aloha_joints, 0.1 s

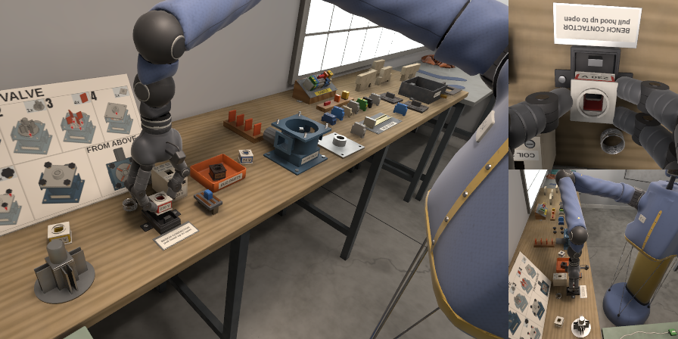R joints 105 14 -113 99 -68 11 109, 742 43 925, 1 0 -100, 43 90 1, 35, tips 0 -30 176, 15 28 178, -15 28 178. Torso joints 693. Base. Camera 364 575 1424, 24 -81 -54, -93 -34 10
[1.836, 0.252, -1.975, 1.735, -1.195, 0.187, 1.909, 0.23, 0.000, -0.030, 0.176, 0.015, 0.028, 0.178, -0.015, 0.028, 0.178, 0.693, 0.000, 0.000, 0.000]

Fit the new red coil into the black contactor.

[1.834, 0.252, -1.976, 1.734, -1.192, 0.186, 1.900, 0.13, 0.000, -0.015, 0.172, 0.015, 0.017, 0.175, -0.015, 0.017, 0.175, 0.693, 0.000, 0.000, 0.000]
